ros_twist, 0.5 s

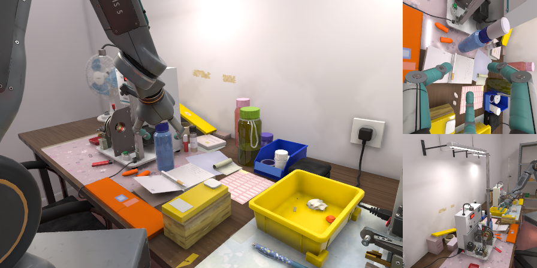R 178 489 203, 0 69 -72, 89 32 31, 76, tips 0 -47 147, 40 23 146, -40 23 146. Camera 292 -183 406, -1 95 -32, 100 0 -5

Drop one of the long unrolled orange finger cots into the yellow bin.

twist: {linear: {x: -0.156, y: 0.122, z: -0.137}, angular: {x: -0.15, y: -0.10, z: 0.65}}
gripper: {position: 0.077}
thumb: {thumb_x: 0.000, thumb_y: 0.000, thumb_z: 0.000}
index: {index_x: 0.000, index_y: 0.000, index_z: 0.000}
middle: {middle_x: 0.000, middle_y: 0.000, middle_z: 0.000}
